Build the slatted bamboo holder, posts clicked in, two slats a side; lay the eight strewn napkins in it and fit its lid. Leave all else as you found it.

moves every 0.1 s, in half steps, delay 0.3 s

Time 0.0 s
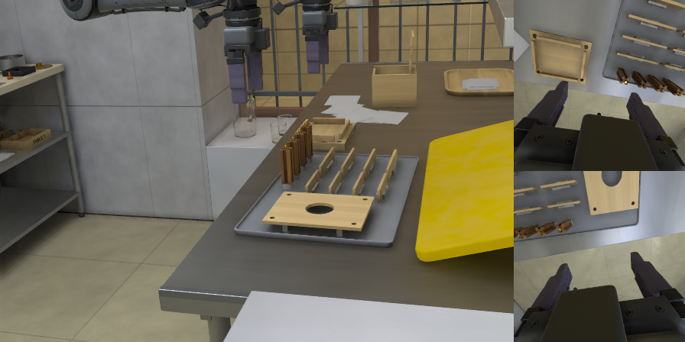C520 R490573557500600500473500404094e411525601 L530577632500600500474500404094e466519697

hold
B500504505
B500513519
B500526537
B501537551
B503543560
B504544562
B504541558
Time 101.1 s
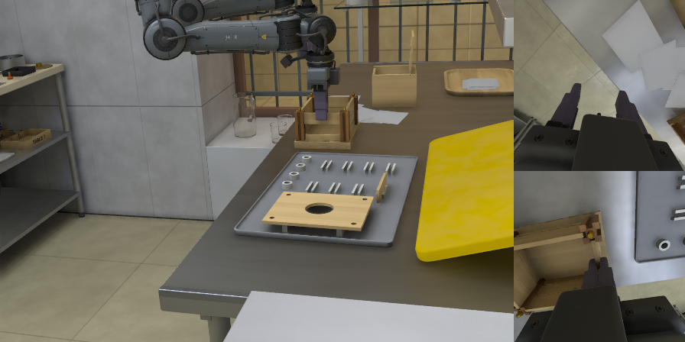C520 R532615646500600500473500404005e443553632 L533598767500600500541500409056e443553754

hold
hold
hold
hold
R500496500
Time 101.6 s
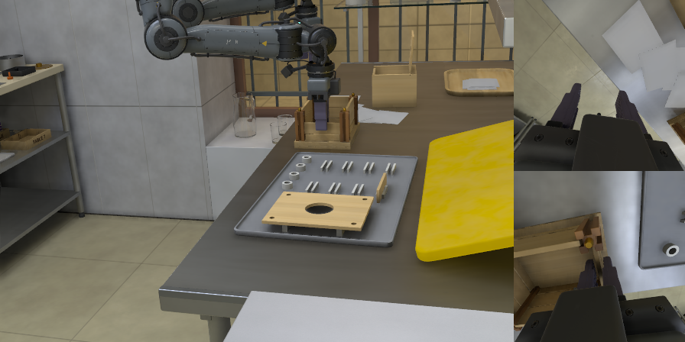C520 R532618646500600500473500404026e443553632 L533598767500600500541500409056e443553754

R501474496500502500500
R502448490500508500500
R507430473500520500500
R511428453500530500500
R515450442500540500500
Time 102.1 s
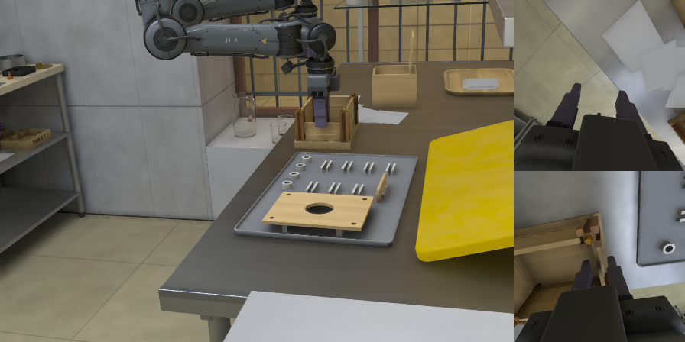C520 R532613645500600500471500404026e443553631 L532598767500600500541500409056e443553754

R517478434500548500500
R520494420500552500500
R523500405500554502500
R526500399500554500500
R526500399500554500500
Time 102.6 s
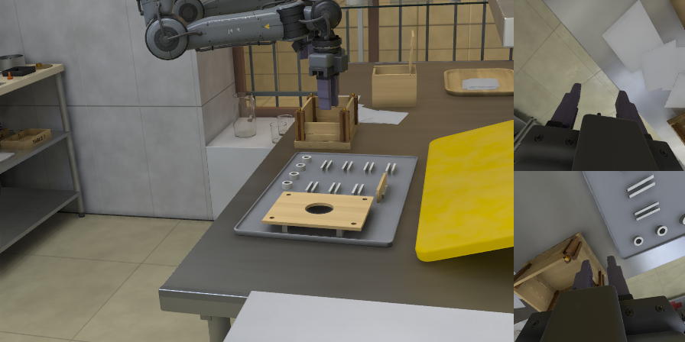C520 R536602629500600500436500423026e446553629 L532598767500600500541500409056e443553754

R524500399498554500500
R526500397498554500500
R526500397500556500500
R525498403500554500500
R521498412498554500500
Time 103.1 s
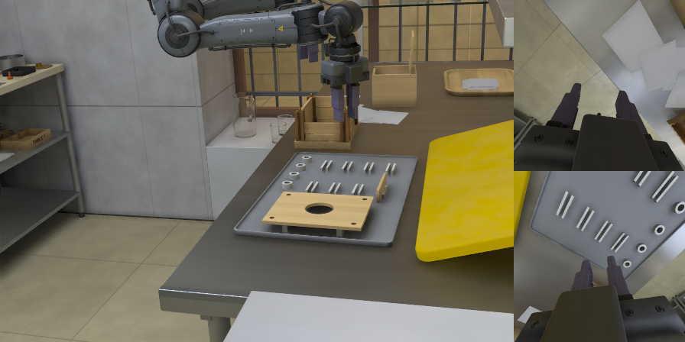C520 R543602600500600500406500465026e457550623 L532598767500600500541500409056e443553754

R517500426498556500500
R512504447498554500500
R512506460498548500500
R512518447500530500500
R518532430500512500500
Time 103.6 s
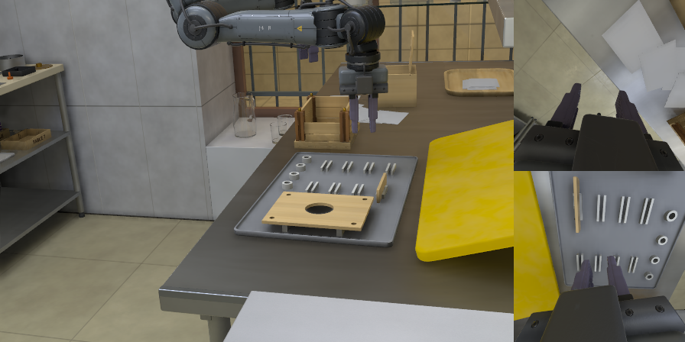C520 R549602579500600500402500518026e468546617 L533598767500600500541500409056e443553754

R518550430
R515562442
R509558463
R504544478
R502524492
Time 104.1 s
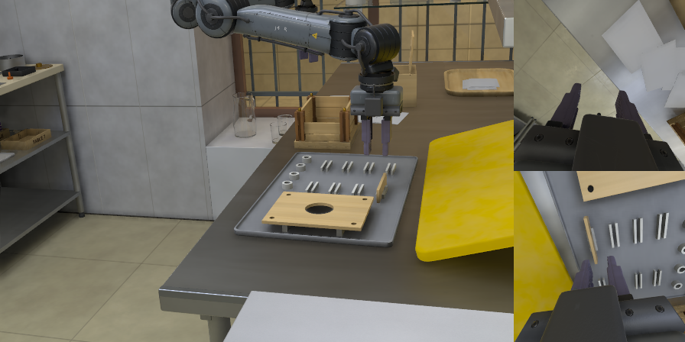C520 R553613562500600501405499532026e481538611 L533598767500600500541500409056e443553754

hold
hold
hold
R500516500
R500532500
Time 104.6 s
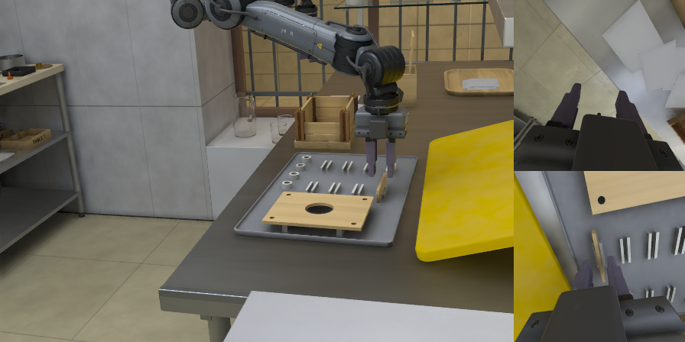C520 R553619560500600500405500531026e484535608 L533598767500600500541500409056e443553754

R500534500
R500526498500500500474
R500516500
hold
hold
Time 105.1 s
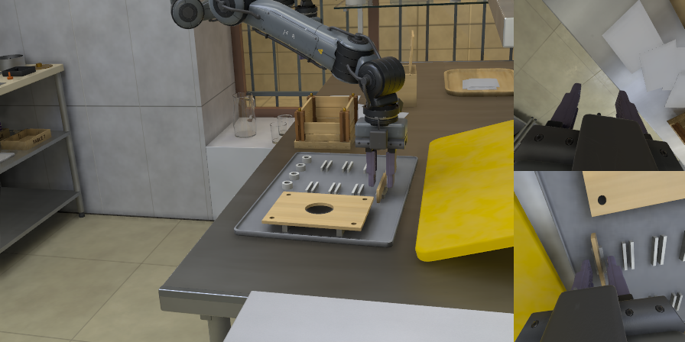C520 R553625560500600500405500531026e487532606 L533598767500600500541500409056e443553754

hold
hold
R500496500
R499478506500498502500
R497460516498490502500
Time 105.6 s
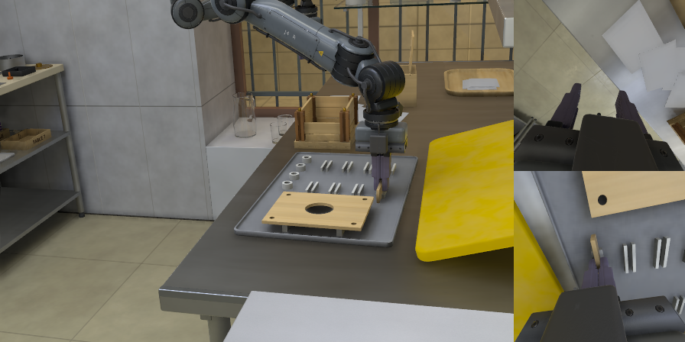C520 R553626560500600500405500531005e487531606 L533598767500600500541500409056e443553754

R487452546497474504500e444550536
R480452573497460506500e428554537
R476452589497450507500
R478448593498446508500
R475450595498446508500
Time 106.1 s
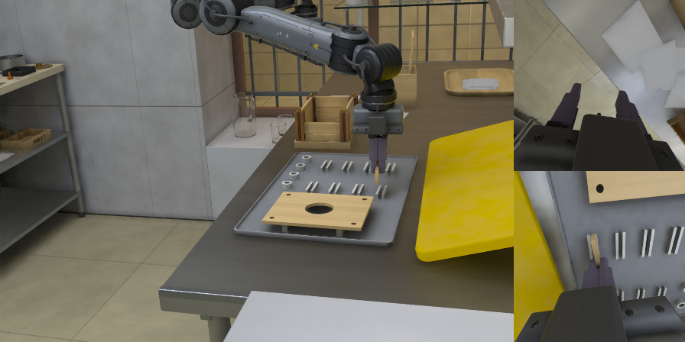C520 R551616569498600498401498514005e476541613 L532598767500600500541500409056e443552754

R475454597498446510500
R475462599498446510500
R477468599497446507500
R474476601497446507500
R474482603498446508500
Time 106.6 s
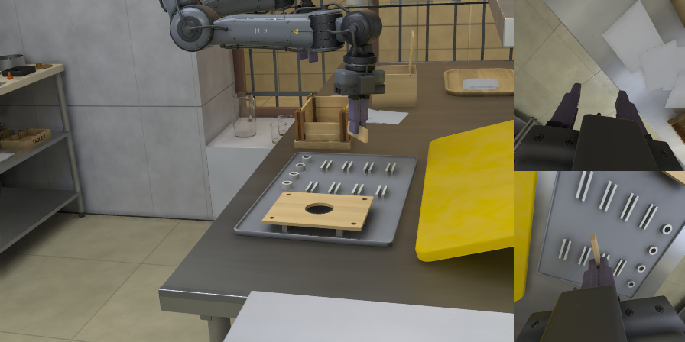C520 R545603595493599492407491465005e460548617 L532598767500600500541500409056e443552754

R476488603498448508500
R476496603497448507500
R476500601497448507500
R477500599497450507500
R479504586497454507500
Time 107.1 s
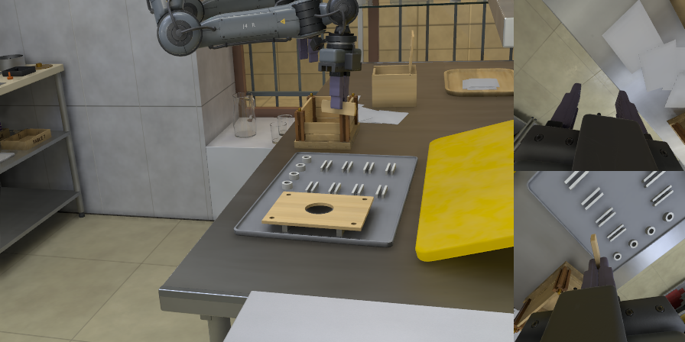C520 R538598623492599485436483425005e453550618 L533598767500600500541500409056e443552754

R483508568499460506500
R488512551499472504500
R491512537500486502500
R496506520500494502500
hold
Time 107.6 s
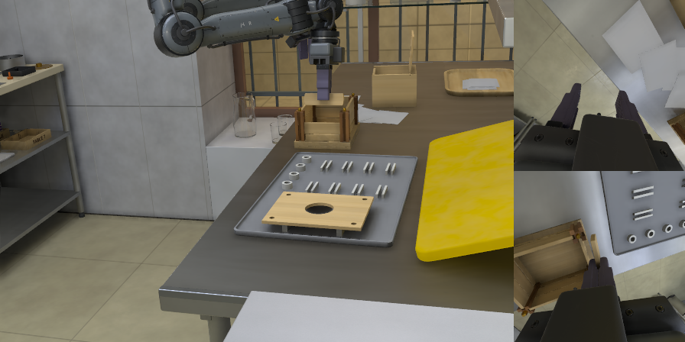C520 R532600644494598479471478407005e452551621 L532598767500600501541500409056e443552754

hold
hold
R500512500
R500522500
R500520498
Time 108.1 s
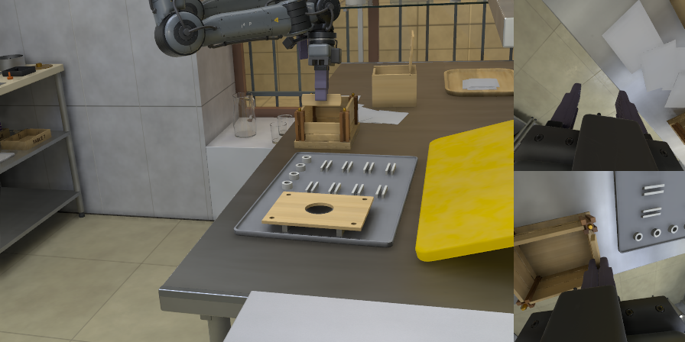C520 R532601646494597479474478406005e453551621 L533598767500600500541500409056e443552754

R500512498
R500504500
R499504504
R501504506
R501504506
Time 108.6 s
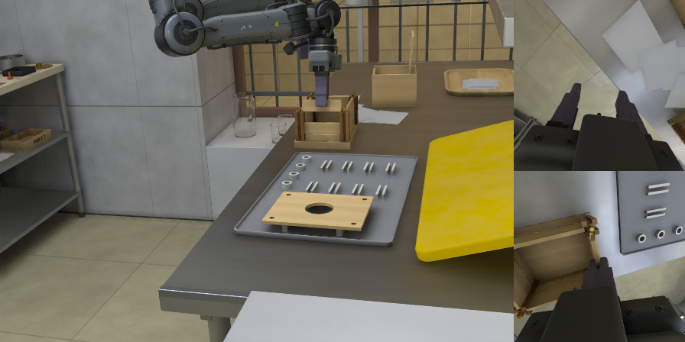C520 R532604646494597479474478406005e453551621 L533598767500600500541500409056e443552754

R501502506502500498500
R503500507504500499500
R501502506511500496500
R501506504520500494500
R500510500528500493500
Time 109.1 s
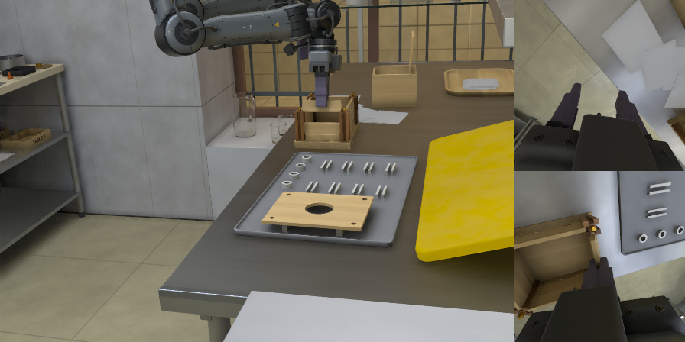C520 R532605647494598479474478406005e453551622 L532598766500600500541500409056e443552754

R500510500530500492500
R498508500520500494500
hold
hold
R502510500
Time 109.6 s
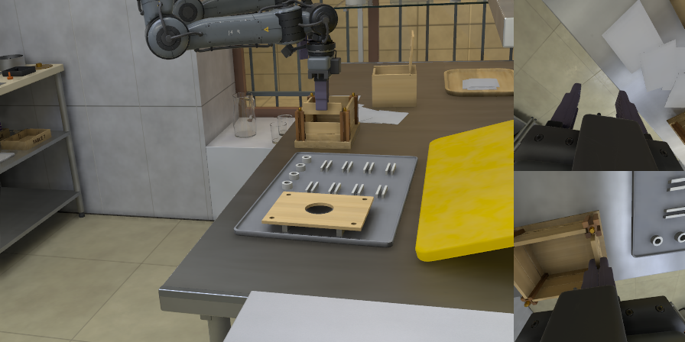C520 R532607647499600500473500404005e443553632 L532598767500600500541500409056e443552754

R500522500
R500522500
R500518500500500500521
hold
R500502500
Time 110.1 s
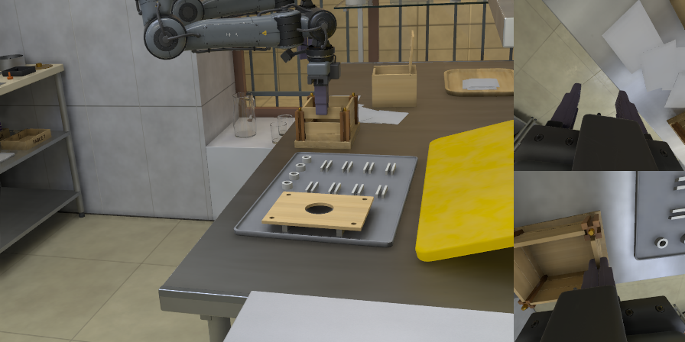C520 R532610647500600500473500404005e443553632 L533598767500600500541500409056e443552754

hold
hold
hold
R500496500
R500478500
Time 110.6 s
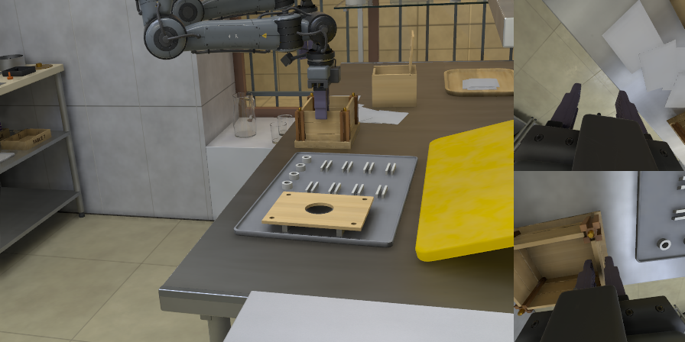C520 R532611647500600500473500404026e443553632 L533598767500600500541500409056e443552754

R500456500
R500442500
R500440500
R500462500
hold
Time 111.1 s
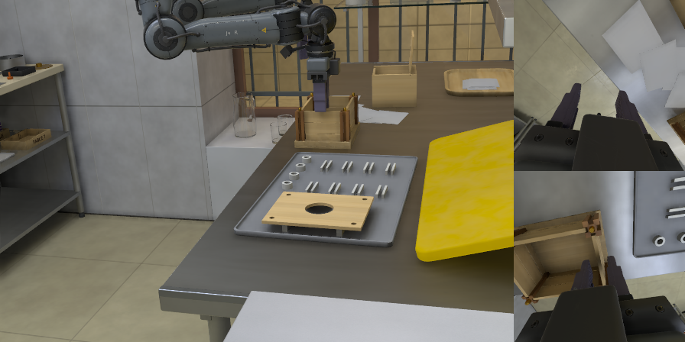C520 R532603647500600500473500404026e443553632 L533598767500600500541500409056e443552754

R500500500
hold
B500499499
B500498491
B500497477
B500495460
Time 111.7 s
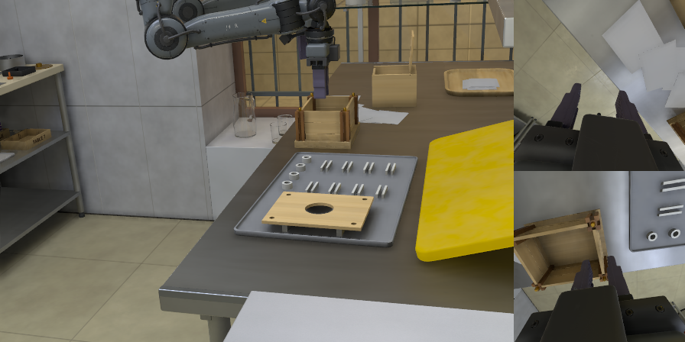C520 R532598647500600500473500404026e443553632 L533598767500600500541500409056e443552754

B500493447
B500492438
B500492434
B499492433
B499492438
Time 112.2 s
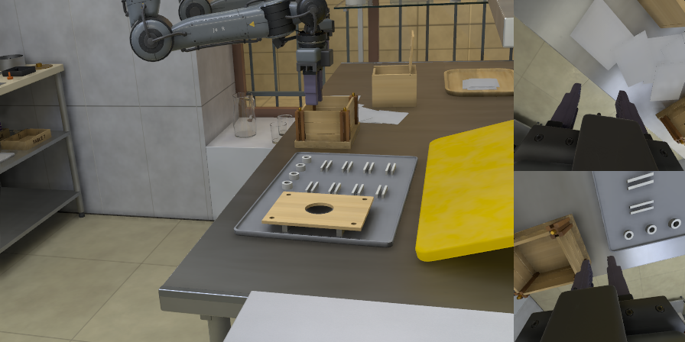C520 R523598627500600500458500409026e433553627 L543598745500600500526500403056e453552747

R500500500 B500493446
B500495459
B500497474
hold
hold
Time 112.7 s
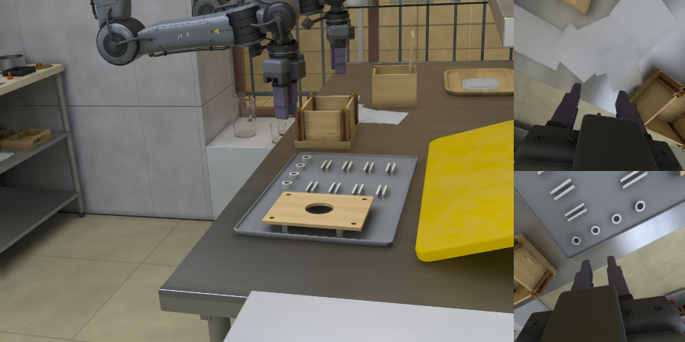C520 R507598603500600500439500421026e419553623 L552598714500600500504500400056e464552736

hold
hold
hold
hold
R501502496500500500536 L506502499500502500486
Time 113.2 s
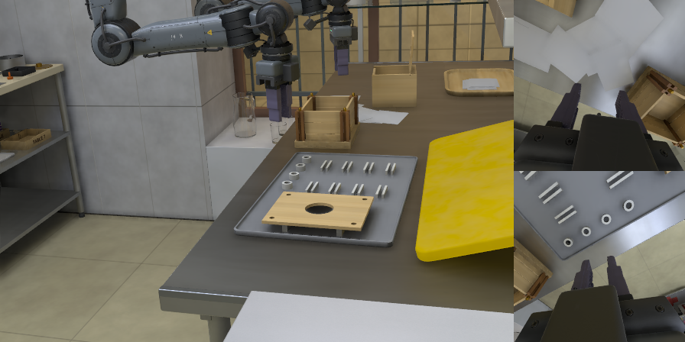C520 R505598602500600500438500421026e418553622 L552598713500600500503500400056e465552735

R510508469500494500500 L531510490500512500500
R520514439500490500500 L561520479500522500500
R531516416500486500500 L587526470500530500500
R531520406500484500500 L598530466500534500500
R531524402500482500500 L598532466500536500500
